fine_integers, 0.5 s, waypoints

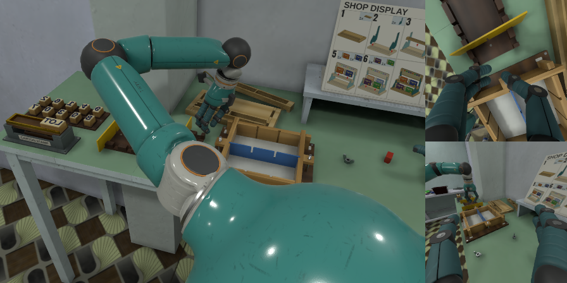R 456 -165 247, 35 93 -7, 94 -35 -1, 126, tips 0 -75 146, 12 74 147, -12 74 147. L 432 357 116, -1 24 -97, 94 -34 -9, 16, tips 0 17 146, 12 -16 147, -12 -17 147. Base. Camera -293 57 691, 72 29 -63, 40 -91 5
45565,-16475,24742,-15305,-10528,-14210,12610,0,-7489,14559,1151,7363,14674,-1152,7363,14674,43234,35690,11620,-24087,-16664,-2004,1639,0,1721,14600,1152,-1590,14675,-1151,-1666,14690,0,0,0

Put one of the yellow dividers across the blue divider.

45561,-16480,24746,-15311,-10528,-14209,12610,0,-7487,14560,1151,7360,14675,-1151,7360,14675,39834,52359,11392,-28813,-9356,-1105,1619,0,1755,14604,1152,-1574,14685,-1151,-1703,14705,-23,13,1
